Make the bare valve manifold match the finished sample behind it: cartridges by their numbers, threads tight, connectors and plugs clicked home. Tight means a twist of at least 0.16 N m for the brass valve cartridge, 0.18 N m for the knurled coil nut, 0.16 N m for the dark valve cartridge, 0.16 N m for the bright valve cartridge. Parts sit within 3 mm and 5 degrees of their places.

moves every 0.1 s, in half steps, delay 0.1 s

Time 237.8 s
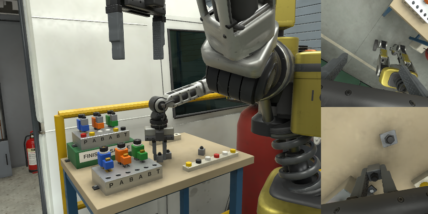C510 R494595481500600499600500509026e558523510 L489503366500600500554500584110e508460298

R478406416500480500500
R464406392501474498500e429456464
R446412391500472500500
R432424402500470500500
R416454420500470500500
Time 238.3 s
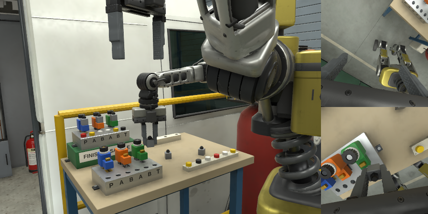C510 R482571455500600500595500532026e540512499 L489503366500600500554500584110e508460298

R404480434500472500500
R399496453499474502500
R398502470499476502500
R413506484500480503500
R435504492500486503500
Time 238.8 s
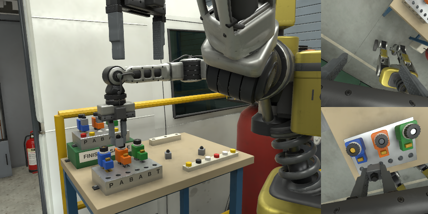C510 R457568443501600500585499553026e522511474 L489503366500600500554500584110e508460298

R462504500
R482502503
hold
hold
hold
hold
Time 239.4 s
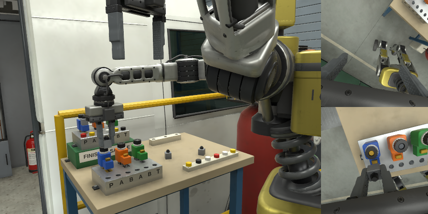C510 R452569443500600500583500555026e520511468 L489503366500600500554500584110e508460298

R502500501
R502502501
R502502501500498500500
hold
R500500500500500500500
hold
R501502498
R500516497500502500500
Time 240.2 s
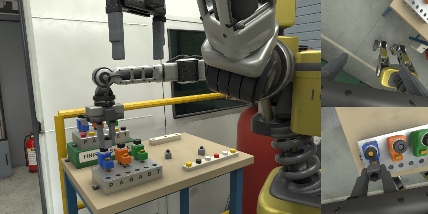C510 R452569443500600500583500556026e520511468 L489503366500600500554500584110e508460298

R498532499500504500500
R497540498
R498538499
R500532500
R500528500
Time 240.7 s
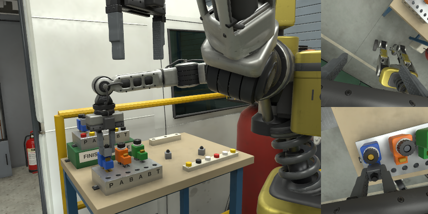C510 R452577443500600500584500554026e520516467 L489503366500600500554500584110e508460298

R498522499
R498526499
R500530500
R500532500
R498530499
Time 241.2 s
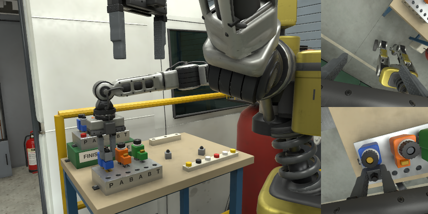C510 R452580443500600500584500554026e520517466 L489503366500600500554500584110e508460298

R498526499
R498516499
R500506500
R500500500
R498496499
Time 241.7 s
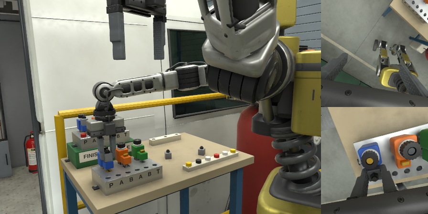C510 R452580443500600500584500554026e520517467 L489503366500600500554500584110e508460298

hold
hold
R498496499500500500510
R498498499500500500508
R500500500
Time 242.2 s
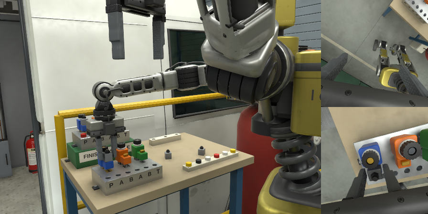C510 R452580443500600500584500554033e520517466 L489502366500600500554500584110e508460298

hold
hold
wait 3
R500490500
R500476500
R500458500
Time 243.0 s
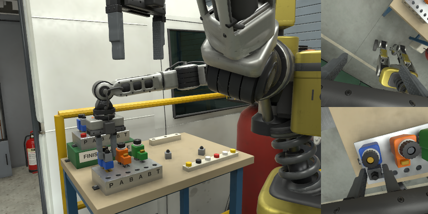C510 R452578443500600500584500554034e520516467 L489503366500600500554500584110e508460298

R502450504
R511464524500504500500
R523484549500508500507
R541496576500514500500
R556498596500518500500
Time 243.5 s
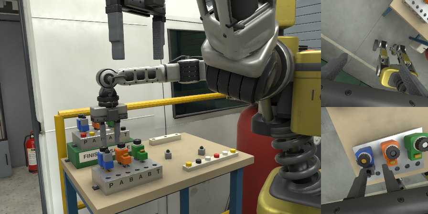C510 R457570452500600500587500549041e524512478 L489503366500600500554500584110e508460298

R567500602500518500500
R572500599500518500500
R579502594498520499500
R583508589500520497500
R589530584501518498500
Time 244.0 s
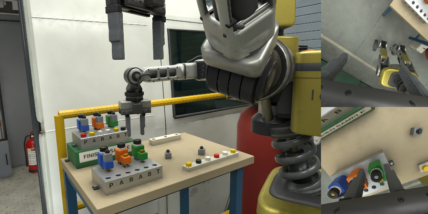C510 R477570479500600500595500533041e545512503 L489503366500600500554500584110e508460298

R593552579500518500500
R596568572498518499500
R593572564500518497500
R569556545501512498500
R540532524500506500500
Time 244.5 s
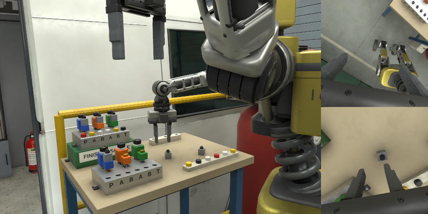C510 R500586496500600500598500518041e569518515 L489503366500600500554500584110e508460298

R518514509500502500500
hold
hold
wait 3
R498498499
hold
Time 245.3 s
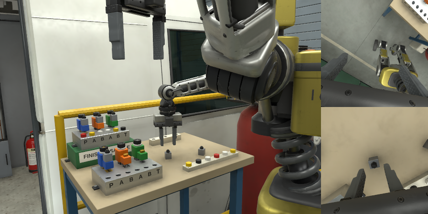C510 R503588497500600500599500517041e571519515 L489503366500600500554500584110e508460298

hold
hold
R500522500
R500544500
R500554500
R497550500
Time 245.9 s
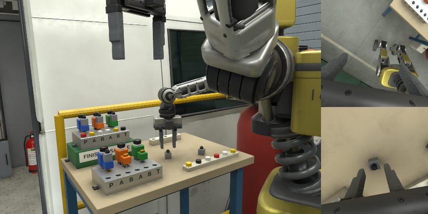C510 R503595497500600500599500517041e570522514 L489503366500600500554500584110e508460298

R498538499
R500522500
hold
hold
R500500500500500500460
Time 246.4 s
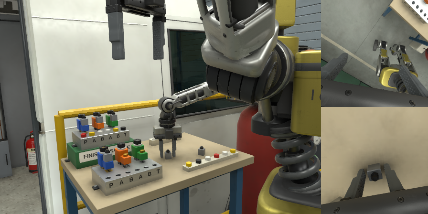C510 R502601497500600500599500517041e569524514 L489503366500600500554500584110e508460298

hold
hold
hold
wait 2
R501488498
R501472496500498500500e503480505
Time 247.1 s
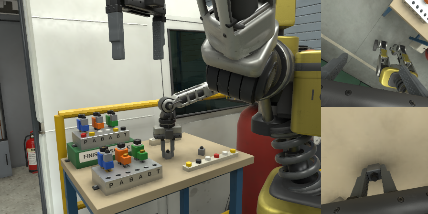C510 R502601497500600500599500517026e569524514 L489503366500600500554500584110e508460298

R500444474500496500500
R497420446500492500500
R486404412500484500500
R475402388500478500500
R460412384498476499500
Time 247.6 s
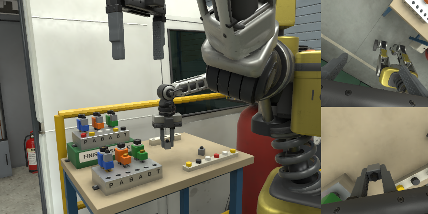C510 R500582483499600500597501526026e563516513 L489503366500600500554500584110e508460298

R447426394498476499500
R427454409500478500500
R412482422500478500500
R395500436500476500500
R391504451499478502500
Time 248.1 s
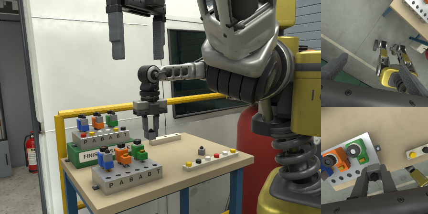C510 R482568458501600500589499546026e538512497 L489503366500600500554500584110e508460298

R414504470500484503500
R444502486500490503500
R473502499
hold
R499502502
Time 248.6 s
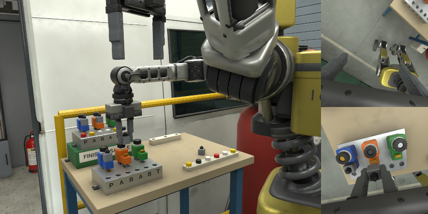C510 R466569452500600500583500555026e529512486 L489503366500600500554500584110e508460298

hold
R500502500
R499516502
R499532502
R499540502
R500538500
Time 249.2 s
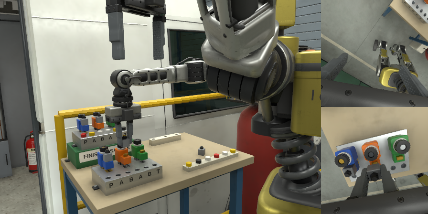C510 R465573452500600500583500555026e529515486 L489503366500600500554500584110e508460298

R498534499
R500528500
R497522500
R497526500
R497528500
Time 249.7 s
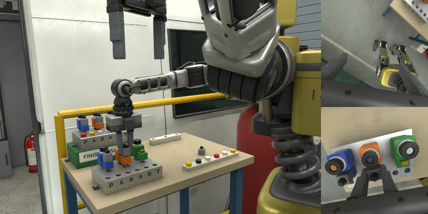C510 R466579452500600500583500555026e529517485 L490502366500600500554500584110e508460298

R497532500
R497526500
hold
R497516500
R497506500
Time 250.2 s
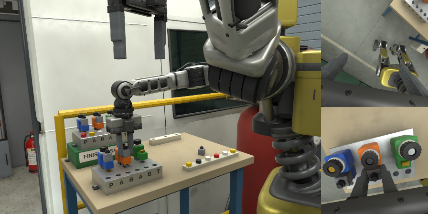C510 R466580452500600500583500555026e529518485 L490503366499600500554500584110e508460298

R497500500
R497496500
hold
hold
R497496500500500500510
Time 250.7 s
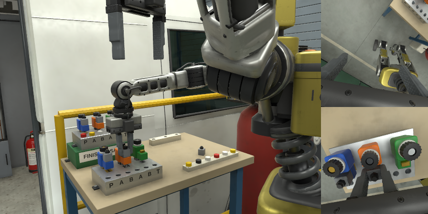C510 R466580452500600500583500555026e529518485 L489503366500600500554500584110e508460298

R497498500500500500508
hold
hold
hold
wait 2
R500488500
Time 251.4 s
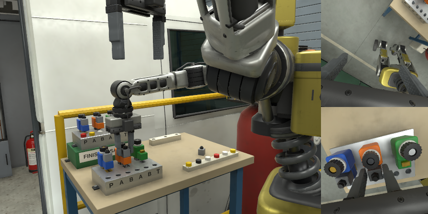C510 R465580452500600500583500555034e529518485 L489503366500600500554500584110e508460298

R500474500
R500458500
R505452504
R522464517500508500500
R545484533500518500507
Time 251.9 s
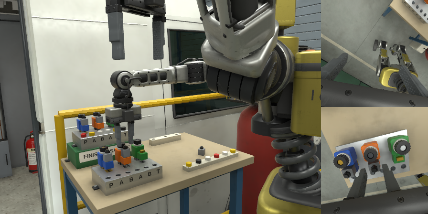C510 R467570453500600500585500553034e530513488 L489503366500600500554500584110e508460298

R573496553500528500500e559488570
R592500568500534500500e579490581
R601500575500538500500
R604500575500540500500
R604500575498540499500
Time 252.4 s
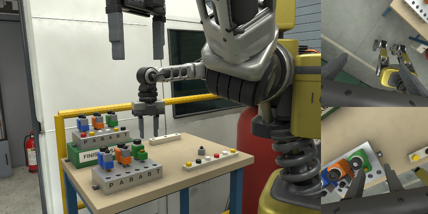C510 R491570471499600500597501525041e553511508 L489503366500600500554500584110e508461298

R604502575500538497500
R603502577500538497500
R601508575500540497500
R601528575500540500500
R601550575500538500500e623506506
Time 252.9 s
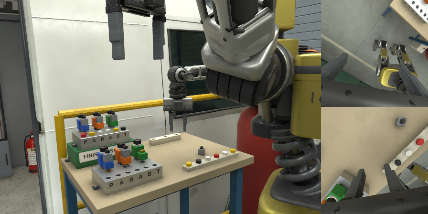C510 R518572491499600500599501488041e585512518 L489503366500600500554500584110e508461298

R601568573500538497500
R594574568501536498500
R568558549501524498500
R538532530500514500500
R516514512
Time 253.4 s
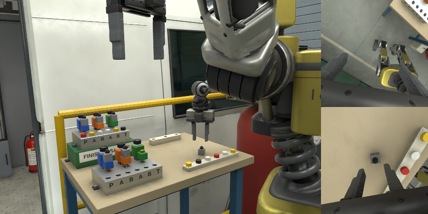C510 R539587506500600500593500462041e607514516 L489503366500600500554500584110e508460298

hold
R500500500
hold
R499502502500502500500
R497520500500506500500
R498542499501508498500
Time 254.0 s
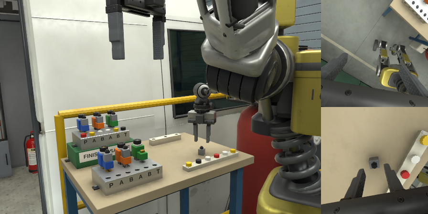C510 R539591506500600500591500459041e608514516 L489503366500600500554500584110e508460298

R498552499500508500500
R498550499
R500536500500502500500
R500520500
R500508500
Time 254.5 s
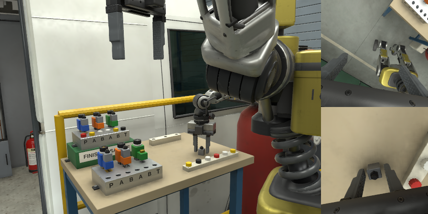C510 R539600506500600500590500457041e604518516 L489503366500600500554500584110e508460298

hold
hold
R500500500500500500460
hold
hold
hold
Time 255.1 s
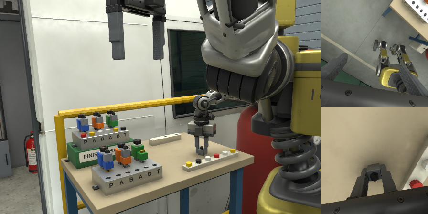C510 R539601506500600500590500457026e604518516 L489503366500600500554500584110e508460298

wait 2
R500488500
R497474498
R487446484500492500500
R473422463500482500500
R449408436500468500500e451482510
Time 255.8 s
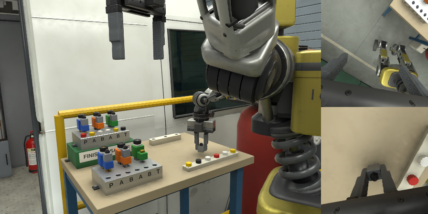C510 R537592504500600500592500460026e604516517 L489503366500600500554500584110e508460298

R428406414500458500500e416478512
R416414410500452500500
R412428412500450500500
R405454417500450500500
R400480423500452500500
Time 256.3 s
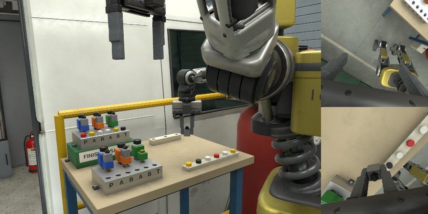C510 R516570482500600501600500500026e575511517 L489503366500600500554500584110e508460298

R394496431500452500500
R392500437499450502500e383494450
R390500443499452502500e393492442
R395500452499456502500e409502440
R422502466499468502500e438506453
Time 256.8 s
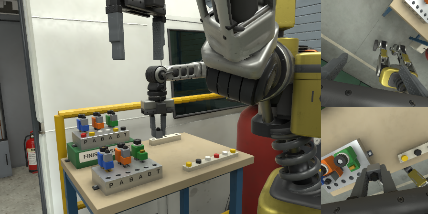C510 R488569464501600500590499544026e545511503 L489503366500600500554500584110e508460298

R453504483500480503500e465504470
R478502495e484500488 Le500504500
hold
hold
R500498503500500500500
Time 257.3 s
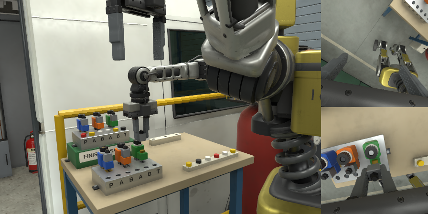C510 R479569460500600500583500555026e540511499 L489503366500600500554500584110e508460298

hold
R500504500
R500516500
R500532500
R500540500
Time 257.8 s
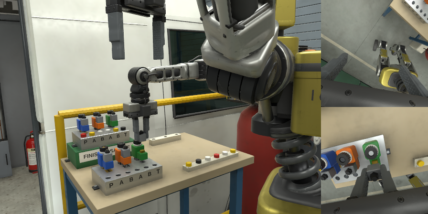C510 R479571461500600500583500555026e540513499 L489503366500600500554500584110e508460298

R500540500
R500532500
R500526500
R499522502
R499528502
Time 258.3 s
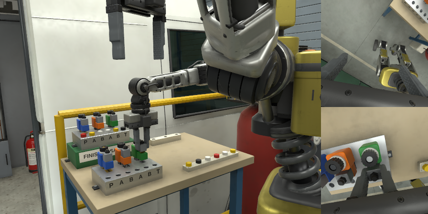C510 R479579461500600500583500555026e540516498 L489502366500600500554500584110e508460298

R499532502
R499534502
R499534502
hold
R499516502
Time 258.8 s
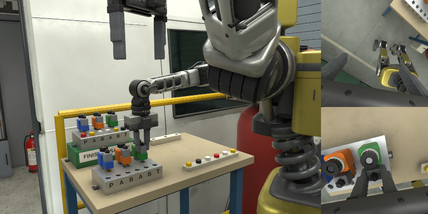C510 R479580461500600500583500555026e540517498 L489503366500600500554500584110e508460298

R499506502
R499500502
R499496502
hold
hold
R499496502500500500510
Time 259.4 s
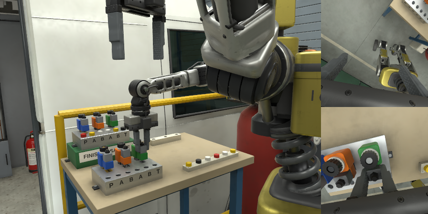C510 R479580461500600500583500555026e540517498 L489503366500600500554500584110e508460298

R499498502500500500508
hold
hold
hold
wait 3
R500490500
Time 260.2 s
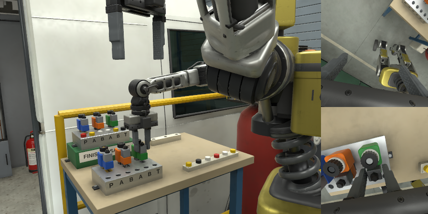C510 R479580461500600500583500555034e540517498 L489503366500600500554500584110e508460298

R500476500
R500458500
R504450501
R524462509500498500500
R549482519500496500500
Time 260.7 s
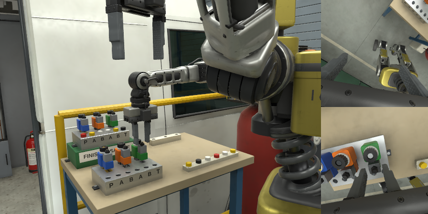C510 R480571461500600500583500556034e542512500 L489503366500600500554500584110e508460298

R582496529498492499500
R605500538498488499500
R616502544500488500500
R619502544500488500500
R619504544500488497500
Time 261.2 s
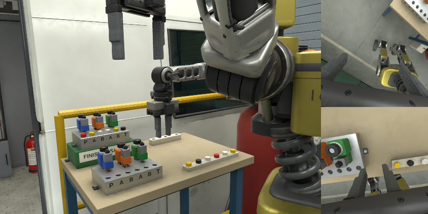C510 R505570470499600500578501563034e566512514 L489503366500600500554500584110e508460298

R619512544500488497500
R619536544501486498500e634504518
R619560544500486500500e638506503
R616574544498488499500
R607574539500490497500
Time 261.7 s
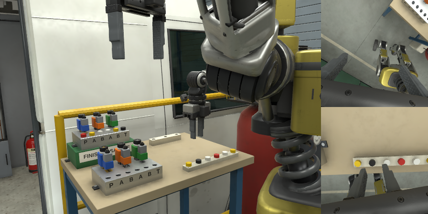C510 R536579482499600500570501571034e602513517 L489503366500600500554500584110e508460298

R577554528501492498500
R544532515
R518514507500498500500
hold
hold
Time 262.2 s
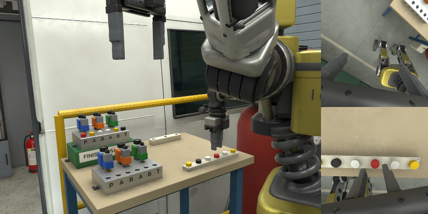C510 R551589487500600500566500575034e615513514 L489503366500600500554500584110e508460298

R500500500
R500502500
R499514502
R500526503
R500532503
R500530500
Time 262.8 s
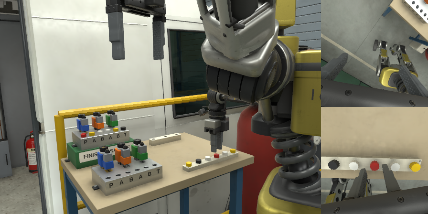C510 R551593488500600500566500575034e614515514 L489503366500600500554500584110e508460298

R500522500
R500512500
R500506500
hold
hold
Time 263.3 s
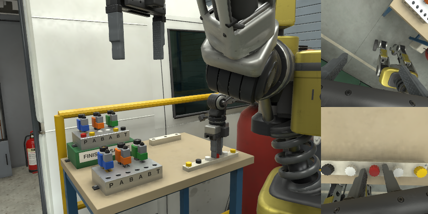C510 R551598488500600500566500575034e612516515 L489503366500600500554500584110e508460298

R500498500500500500467
hold
hold
hold
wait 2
R500488500
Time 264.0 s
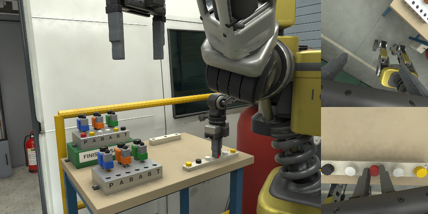C510 R551597488500600500566500575020e613516515 L489503366500600500554500584110e508460298

R497470498
R483440489
R463422478
R430434459e414494521
R401460441
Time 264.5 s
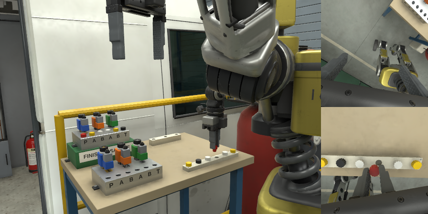C510 R545584485500600500566500575020e605514517 L489503366500600500554500584110e508460298

R386482432
R381494428
R382500429
R381500428
R381500428e369508446
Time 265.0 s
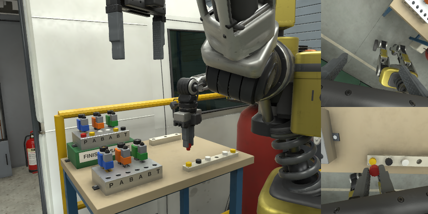C510 R515580466501600500566499575020e564517513 L489503366500600500554500584110e508460298

R381500428e378502435
R382502429
R382502429
R381500431
R381500431
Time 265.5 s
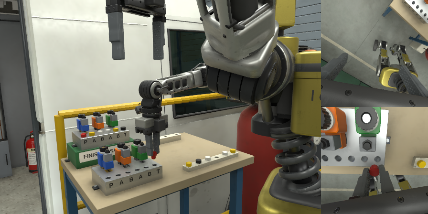C510 R483580447501600500566499575020e534519492 L489503366500600500554500584110e508460298

R389500434
R397500440
R418502455
R444502471
R470502486
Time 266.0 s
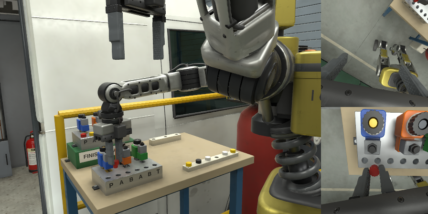C510 R458580431501600500566500575020e519518464 L489503366500600500554500584110e508460298

hold
R498500503
hold
R499500502
hold
